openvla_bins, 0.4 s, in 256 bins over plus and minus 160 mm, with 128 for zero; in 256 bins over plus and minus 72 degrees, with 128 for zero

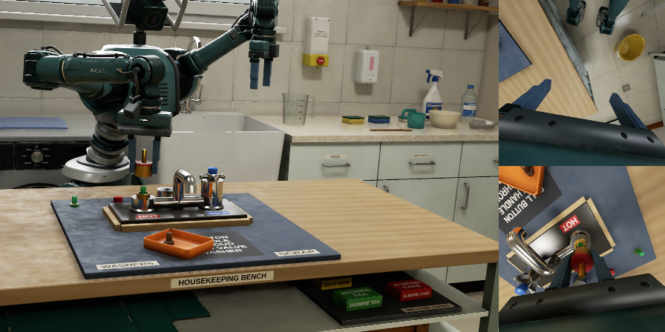R -228 3 1551, -6 98 21, -100 -6 -4, 37. L 32 -235 2048, -6 98 20, 31 -17 94, 110. Base. Camera 458, 6 -98 -20

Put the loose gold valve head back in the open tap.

128 141 128 129 103 123 64 128 128 128 128 128 128 255 128 128 128
